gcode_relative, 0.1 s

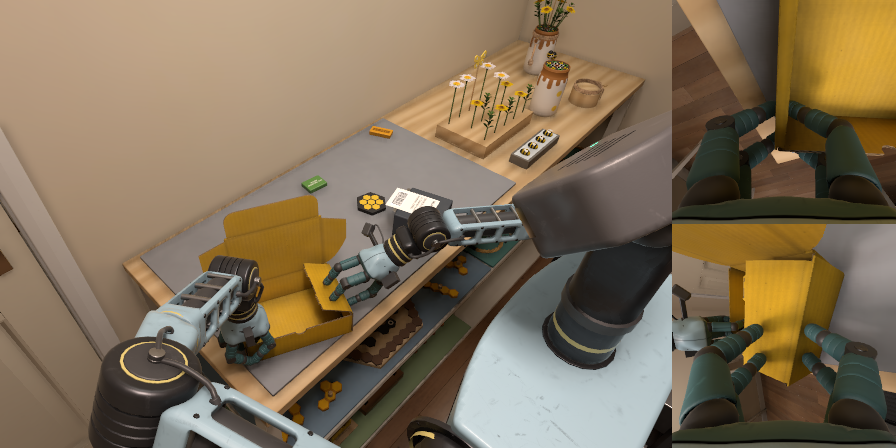R 457 -83 86, 43 63 -65, -14 -66 -74, 42, tips 19 -29 131, 19 29 131, -19 29 131, -19 -29 131. L 500 122 45, 1 -1 -100, -38 -93 0, 3, tips 19 7 128, 19 -12 128, -19 -5 127, -19 4 127. Base. Camera 40 360 846, 51 -52 -69, -72 -70 0

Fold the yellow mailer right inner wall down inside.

T1 G91 G1 X0.9 Y1.4 Z-2.0 A-4.3 B0.8 C-1.0 S41.9
T2 G91 G1 X0.0 Y0.0 Z0.0 A0.0 B0.0 C0.0 S0.3
